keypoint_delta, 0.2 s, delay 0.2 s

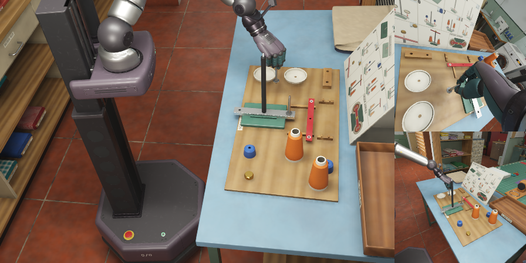R 157 1046 1269, 6 100 5, 65 0 -76, 0, tips 15 38 125, 16 57 126, 7 43 70, -10 41 62, -21 40 56. Base. Camera 1186, -8 73 68, 99 11 0

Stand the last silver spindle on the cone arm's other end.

R393494430507499498497499492t501505499i500495498m500500501r500500500l500500500
